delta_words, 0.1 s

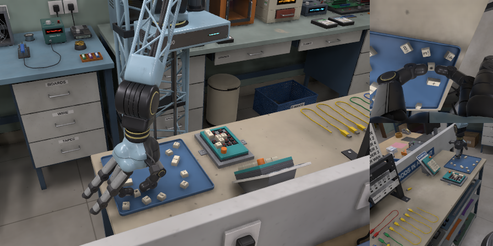R -123 668 687, -7 100 -5, -86 -9 -50, 15, tips 0 -21 158, 30 122 159, 0 18 160, -30 124 157. Camera 686, 1 55 84, 100 -1 0

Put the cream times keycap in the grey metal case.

R down 1 tipaway 0 close 5t500503500i500503497m500496500r500500500
